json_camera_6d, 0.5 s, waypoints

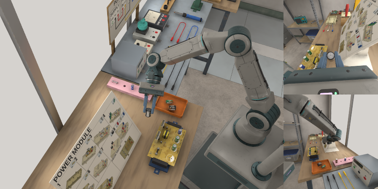R 30 71 1150, -16 98 -11, -98 -15 9, 23. Camera 1140, 5 -58 -82
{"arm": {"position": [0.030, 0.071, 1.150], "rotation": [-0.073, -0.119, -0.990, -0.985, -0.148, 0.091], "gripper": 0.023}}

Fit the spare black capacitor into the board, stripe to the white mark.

{"arm": {"position": [0.083, 0.150, 1.104], "rotation": [0.263, -0.055, -0.963, -0.905, 0.333, -0.266], "gripper": 0.000}}
